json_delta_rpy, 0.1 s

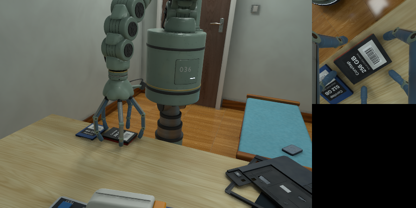R 386 -396 18, 0 0 -100, 70 -71 0, 111, tips 0 -62 191, 67 -22 191, 36 50 191, -36 50 191, -65 -21 191. Camera 1104 -582 429, -85 38 -37, 39 92 4

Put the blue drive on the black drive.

{"arm": {"position": {"x": -0.9, "y": -1.1, "z": 7.5}, "rotation": {"roll": 0.0, "pitch": 0.0, "yaw": -1.0}, "grip": 0.65, "index": {"index_x": -2.2, "index_y": 0.1, "index_z": 0.0}, "little": {"little_x": 1.6, "little_y": -0.1, "little_z": 0.0}}}
